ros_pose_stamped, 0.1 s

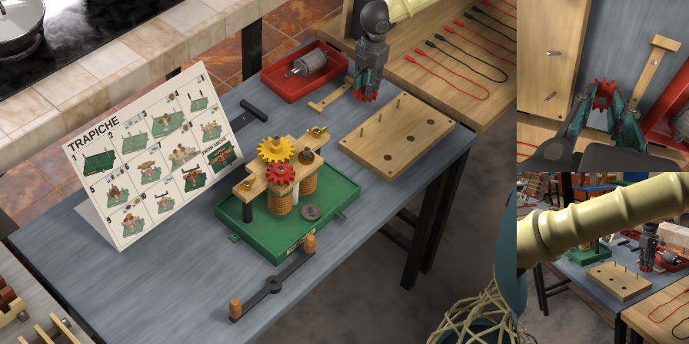R 715 -260 53, 0 0 -100, 99 -14 0, 29. Base. Camera 43 1128 1407, 40 -52 -75, -80 -60 0
pose: {position: {x: 0.7151, y: -0.2601, z: 0.0531}, orientation: {x: -0.754, y: -0.657, z: -0.001, w: 0.001}}
gripper: {position: 0.0294}
base: {forward: 0.0000, left: 0.0000, turn_left: 0.000}

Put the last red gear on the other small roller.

pose: {position: {x: 0.7089, y: -0.2238, z: 0.0922}, orientation: {x: -0.752, y: -0.659, z: -0.001, w: -0.001}}
gripper: {position: 0.0004}
